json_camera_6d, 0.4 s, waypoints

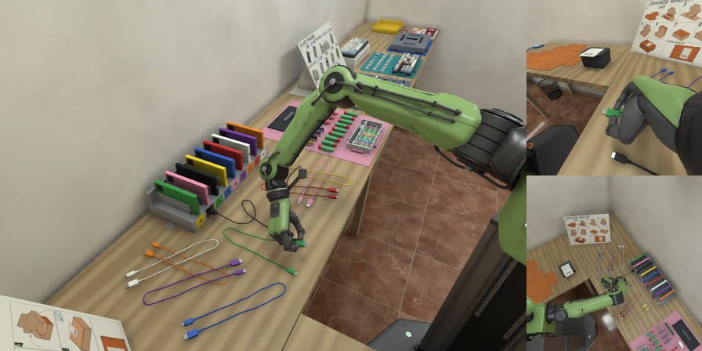R 100 193 926, 54 79 29, -44 56 -70, 5, tips 18 33 106, 18 60 108, 6 45 62, -10 43 56. Base. Camera 789, -2 -78 -63
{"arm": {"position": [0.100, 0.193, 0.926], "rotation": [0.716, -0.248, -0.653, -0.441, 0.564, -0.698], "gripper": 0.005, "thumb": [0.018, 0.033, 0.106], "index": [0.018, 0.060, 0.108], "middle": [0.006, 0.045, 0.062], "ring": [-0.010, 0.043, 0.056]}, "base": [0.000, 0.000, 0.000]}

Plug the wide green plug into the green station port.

{"arm": {"position": [0.103, 0.191, 0.926], "rotation": [0.719, -0.246, -0.650, -0.441, 0.561, -0.700], "gripper": 0.000, "thumb": [0.018, 0.041, 0.103], "index": [0.019, 0.051, 0.104], "middle": [0.006, 0.045, 0.062], "ring": [-0.010, 0.043, 0.056]}, "base": [0.017, 0.000, -0.028]}
